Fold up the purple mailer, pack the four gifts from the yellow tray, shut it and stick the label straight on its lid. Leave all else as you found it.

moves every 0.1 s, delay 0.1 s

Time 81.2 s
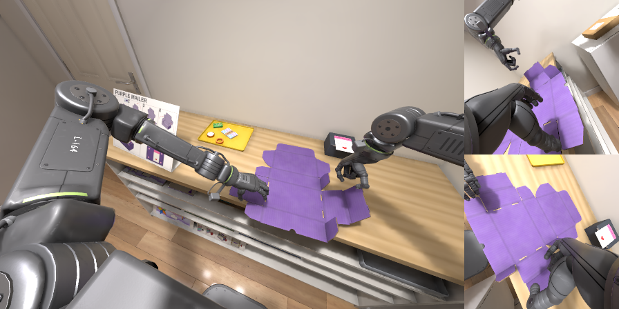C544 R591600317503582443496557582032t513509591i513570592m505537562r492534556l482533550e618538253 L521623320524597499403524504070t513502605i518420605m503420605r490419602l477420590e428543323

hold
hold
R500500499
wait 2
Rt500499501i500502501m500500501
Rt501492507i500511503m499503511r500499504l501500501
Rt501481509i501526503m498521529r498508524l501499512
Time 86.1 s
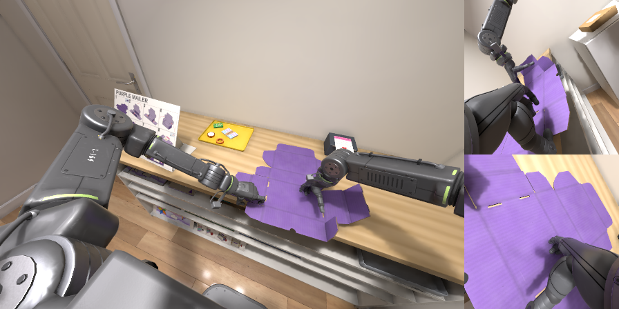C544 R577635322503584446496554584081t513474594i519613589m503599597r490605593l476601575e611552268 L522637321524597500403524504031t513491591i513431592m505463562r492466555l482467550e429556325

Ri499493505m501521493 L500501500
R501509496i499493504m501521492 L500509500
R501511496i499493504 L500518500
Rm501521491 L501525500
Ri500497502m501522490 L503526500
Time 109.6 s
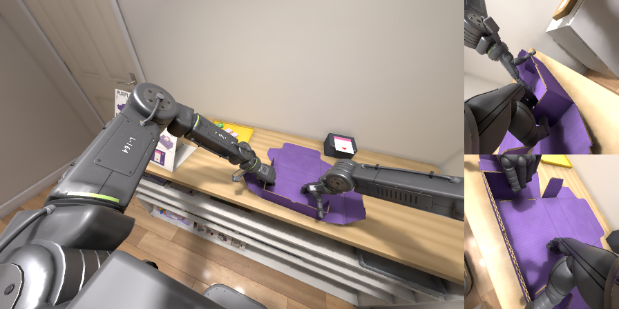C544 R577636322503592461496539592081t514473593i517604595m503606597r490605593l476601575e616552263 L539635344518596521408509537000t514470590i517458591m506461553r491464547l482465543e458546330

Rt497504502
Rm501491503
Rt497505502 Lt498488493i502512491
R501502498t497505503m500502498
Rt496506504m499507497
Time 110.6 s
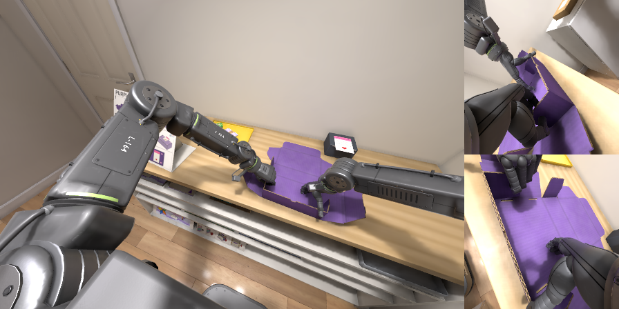C544 R576636321503592460496540592081t512475595i517604595m503603597r490604593l476600575e615551262 L538635343517596521408509537000t512470590i516458592m506462553r491464547l482465543e457545329

R501507502493500500500 L500502501500501500500
R500507501494500500500 L500504502
R500508500 L501506504499502500500
L502508505
R501508498498499500500t499505502m500502501
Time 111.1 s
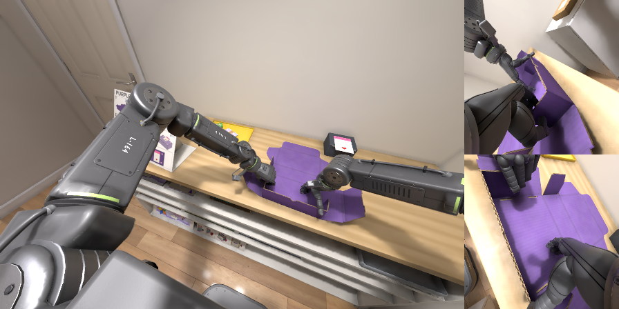C544 R577636323503590456497544590081t511476595i517604595m503602596r490604593l476600575e613552265 L539636344518596520408509538000t512470590i516458592m505461552r491464547l482465543e457546329

R501509497500499500500m501503501 L501507504
R501510496502499501500t501504503m501504501
R501511496504500501500t503503503i500499501m501504500r500497502l501499501
R501512496504500501500t503507504i500496502m500502499r500495503l501496504 Lt498489494m500501501
R501511497
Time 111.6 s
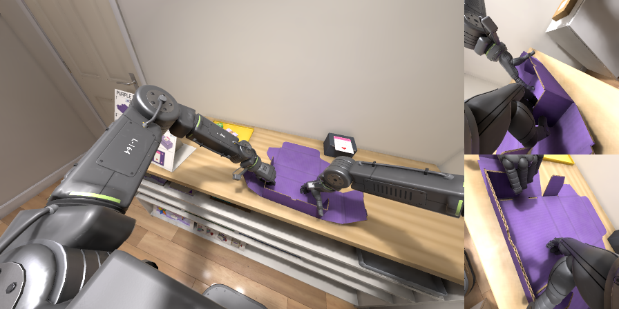C544 R577637323503592460497540591081t512474595i517603595m503602596r490603594l476599576e614553265 L539636345517596520408509539000t513470590i517459591m505461552r491464547l482465543e458548330

Rt500506503
hold
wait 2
L501504501t499490495i502510492
L501505501t500496498i501505497
Rt499502502i501501500 L501504501t500501500i500500501m500500501
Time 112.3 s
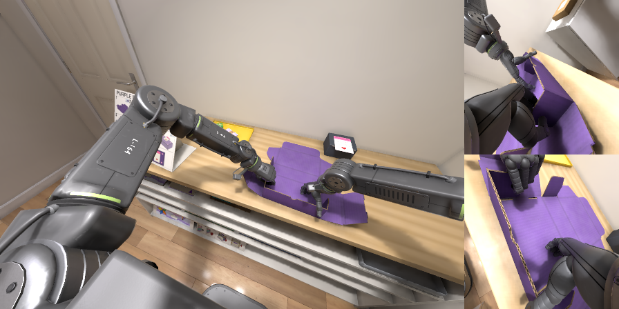C544 R577637323503592461496539592081t514477596i517600597m503602595r490599596l477596579e615553264 L539636345517596520408509538000t513470590i517459591m505461552r491464547l482465543e458548330

Rt498501500m501502500 L501500503t500501500i500499500
Rt499500500i501502499 L503482509501499500500t500502500i500498501m500500501
L508465520501498501500t500503500i500497500
Rt498499499m501503500 L516463540502496503500t500505500i499494500m500501501r500501501l500500501
Rt498499499i500503499 L523474559502495504500t500509501i498486500m500501504e532498497
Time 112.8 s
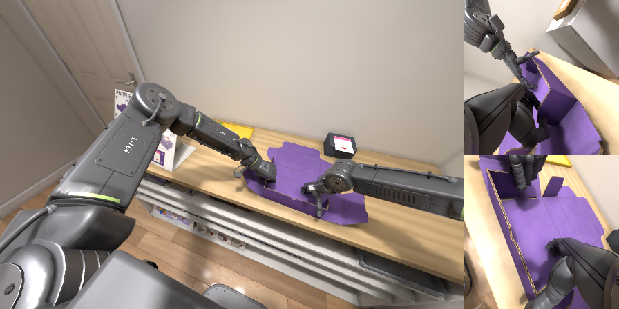C544 R577637323503592462497539592081t515477596i517600597m503602595r490599596l477596579e615553263 L540633347517596521408508538001t513473590i516457592m505461552r491464547l482465543e459545329

Ri500502499 L529487572502494505500t500510502i498486500m500500505r500502505l501502504e542524499
L530493576502493505500t501505501m500500505r500501504l501502505e546542498
Rt499504502i500499500m501502500 L524497561502494505500t501500500m500500505e541542496
Rt499507504i500497501m501501500 L515500542502495503500m500501504r500500502e529533495
Rm500501501 L507501522m500501503l500500501e516519497
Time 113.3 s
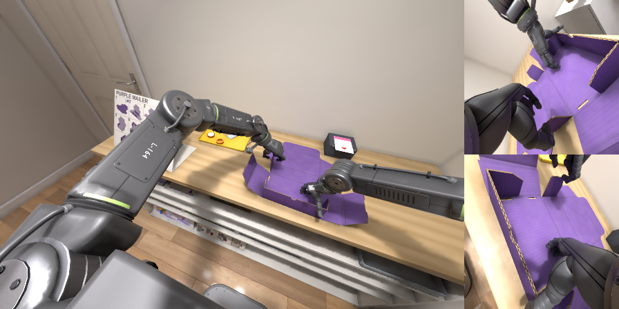C544 R577637323503592461497539592081t514472593i518603596m503602595r490599596l477596579e615553263 L549626371510597523405502532018t514482591i514441592m505462559r491466552l482467547e473551328

L502502511501498501500m500501502r500500502l500500501e507510498
L501501505l500500501
Rt498504502 Lr500500502l500500501
hold
Ll501500501
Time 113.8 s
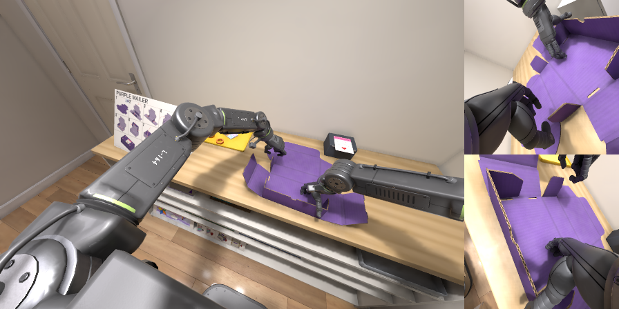C544 R577637322503592462497539592081t515477596i518600596m503602595r490599596l477596579e615553263 L551626377508597524404500530016t514480591i514441592m505463562r491466554l482467549e478556327

Rt498501501i500501500m501502500 L500502501t500497500i500503500r500500501
Rt498500500 L501510501t500495500i500505500
R501510499498500500500t498499499i500502499 L502519502t501495500e503520497
R501511499497500500500t498498499m501503500 L502524502i501505500e505526497
Ri500502499 L502525501500499500500i501505500e504526497
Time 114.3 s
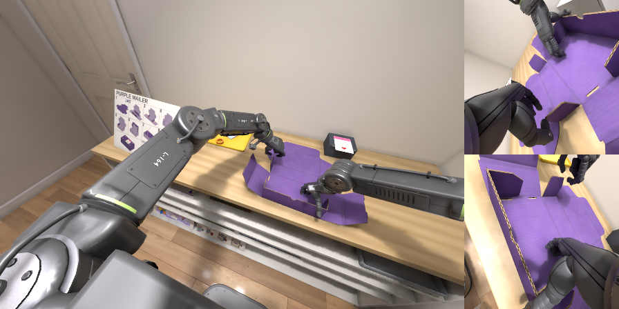C544 R577637323503592461497539592081t515478596i518601596m503602595r490599596l477596579e615553263 L551629377508597525404500529009t514476591i514445592m505463562r491466555l482467550e478558327

R501512500t498498499 L501519501t500499500i501505500
R501512499497499500500 L501514501t500498500i500505500
Rt498501501i500501500 L501507501t500497500i500505500
Rt498503502m500502501 L502505501t500497500i500505500
Rt498504502i500500501 L503502501t500496500i501505500
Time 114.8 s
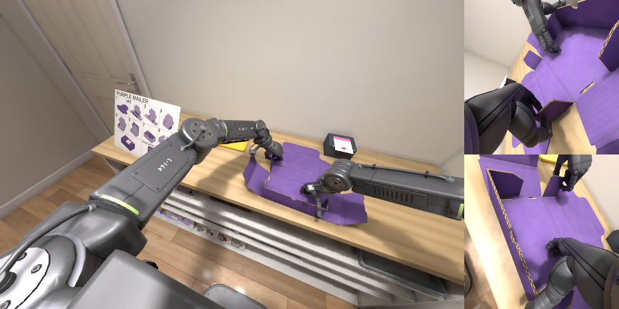C544 R577638323503592461496539592081t515476595i518601596m503602595r490599596l477596579e614553264 L551635378507597525404500529002t515473591i515453592m505463562r491466555l482467550e480566327

R501512499t498502501i500501500 L504501500t500496499i501505499
Rt498500500i500501499 L503498497t500500499i500501499
Ri500502499m501503500 L501495493t501496497i501504497r500500499l500500499
Rt498499499 L498492489501500500500t501488493i502510492m500500497r500500497l500500498
Rt498499499 L494490485502500499500t503481488i504516488
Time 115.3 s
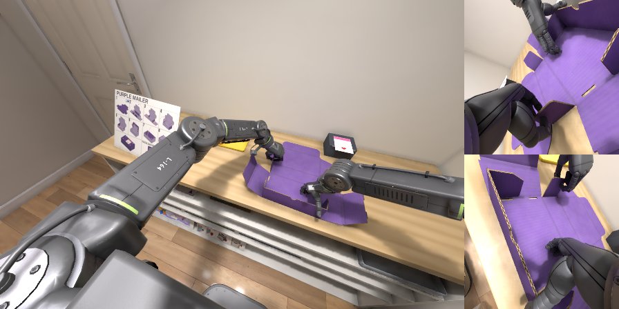C544 R577637323503592461496539592081t515476596i517600597m502602596r490599596l477596579e614553264 L552634376507597525404500529000t515471590i517458590m505463562r491466555l482467550e479565327

Ri500502499 L492490481505500498500t503481488i503515488l501500498
L490492478508500497500t504479487i504516487m500500497r500500498l501500498
Rt498500500 L489495474512500496500i504517486r500500498
L488498472515501495500r500500498l500500498
Rt499501501 L488502470518501494500i505518484m500500498r500500498l500500498
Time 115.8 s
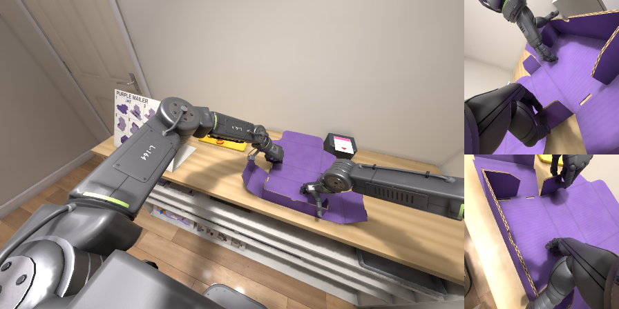C544 R577637323503592461496539592081t513475594i518601597m504602596r490599596l477596579e615553264 L549630369510593535404500528000t514469591i516458592m505462558r491466551l483467547e470554329

Rt499502501 L488507470521501493500
Rt500503502i499500500 L488512473525501492500m500500498r500499498l500500498e503477496
Rt500502501 L489516477528500492500e500496499
Ri500501499 L490518483531499492500t505480486m500500498r500499498l500499499e495516503
Rt500499499 L490520488534499492500e488533506
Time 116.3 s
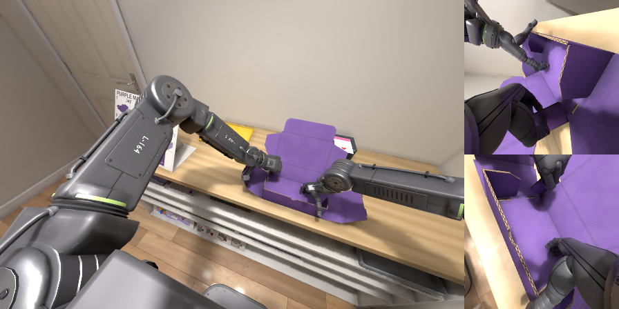C544 R577637323503592461496539592081t513477596i518602596m504603595r490599596l477596579e615553265 L546631360521576562405502530000t513469591i516458592m505462555r492465549l482467544e468542329

L493518492528499494500e488537506
L495514497518499496500m500500498r500499499l500499499e492528504
Rt500502501i500499501 Le496518502
Rt500505503i500498502m500500502 L500508504
Ri500498501
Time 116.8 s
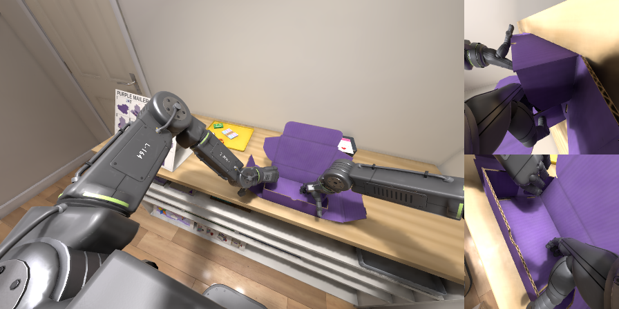C544 R577637323503592461496539592081t513476595i518602596m504603595r490599596l477596579e615553265 L544633357525554581404501529000t513469590i516458591m505462553r492464547l482465543e464551331

hold
Rt500501500i500499500m499501501
Rt500500499 L500508503502499500500
Ri500501500 L498509500505498499500
Rt500498499 L496510496507497499500e497516501
L495510494508497498500e495518502
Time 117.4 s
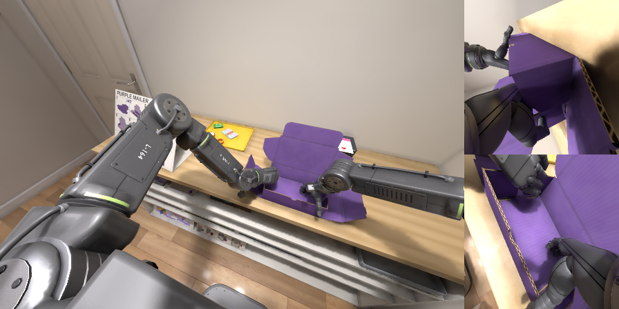C544 R577637323503592461496539592081t512478596i518602596m504603595r490599596l477596579e615553265 L544633356524550583404501528000t513469590i516458592m505462552r492464547l482465543e464552331

Rt500498499i500501499m500502501 L496508495507497499500e494516501
hold
hold
Rt499503501i499500500m499501500
Rt499505503i500498501m499501501
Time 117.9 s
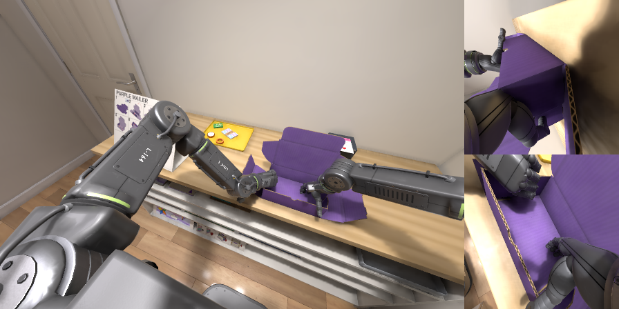C544 R577637323503592461496539592081t513475595i518602595m505603595r490599596l477596579e614553264 L543634354523545587403500526000t513469591i516458592m505462552r492464547l482465543e462556331

hold
R502511499
R502503499t499502501i500499501r500501500l500501499e499499501 L499504500
R502492498t499499499i500502499m499503500r500505497l499504496e500493500 L499506500e497507501
R502477499498502501500t499495497i500504497m499505499r500508494l498507494e503485495 Le496509501
R502460499501503501500t499495496i500505496r500507494e506478489
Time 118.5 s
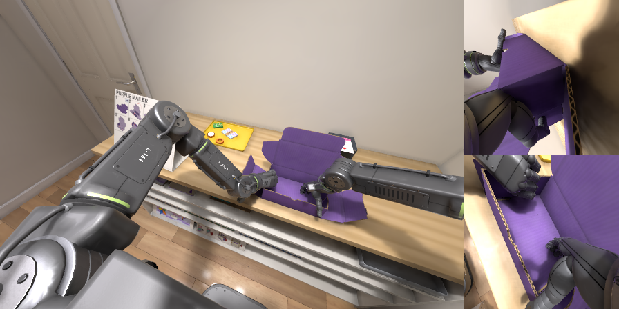C544 R577637323503592460496540592081t514477596i518602596m505603595r490601596l476597578e614552264 L542634354523545586403500526000t513469591i516458592m505462552r492464547l482465543e462556330

R501445500505504501500t500496496e509472483
R502437500508506501500t500498498l500502498e510470479
R502448501507505501500r500501500l500501499
R501467500
hold
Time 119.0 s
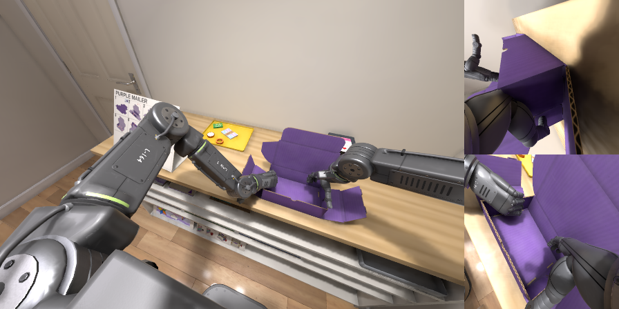C544 R577619322500594466501534594081t513471591i518607592m504607594r490608590l475604572e617543257 L542635353523545586403500525000t513469591i516458592m505462552r492464547l482465543e460557330

R499495500
hold
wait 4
R499500501
hold
hold
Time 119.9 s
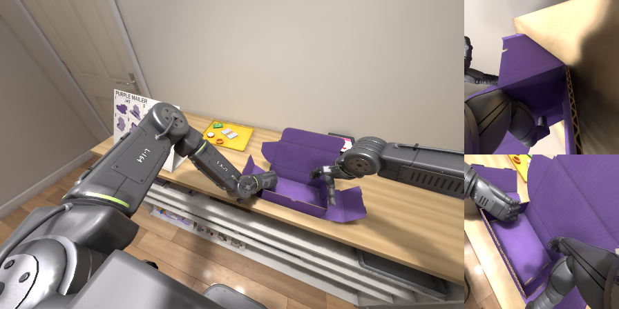C544 R577615322499594467501533594081t513471591i518607592m504607594r490608590l475603572e618541255 L542635353523545586403500525000t513469591i516458592m505462552r492464547l482465543e460557330

hold
R515500498510491498500t500501501m500498501r500498501l501499502
R530500495520482496500t500507505i500495504m500493505r500493505l502494506
R544499491528474495500t500511508i500490508m500488509r500488509l502490510
R550500489531470494500t500511507i500489508m500488508r500488508l501490509
